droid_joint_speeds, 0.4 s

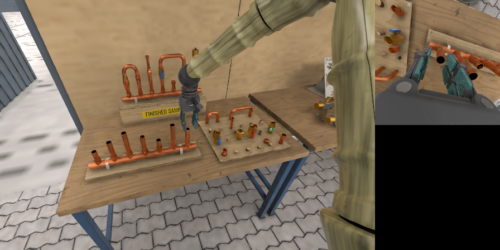R joints 140 18 21 102 -37 -49 30, 753 -183 174, 0 0 -100, -3 100 0, 38. Torso joints 599. Base. Head -14 37. Camera 135 -21 650, 78 -19 -60, -24 -97 0

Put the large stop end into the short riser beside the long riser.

[0.05, 0.26, -0.16, 0.06, -0.16, 0.01, -0.23, 0.58, 0.001, 0.000, 0.000, 0.000, 0.00, 0.00]
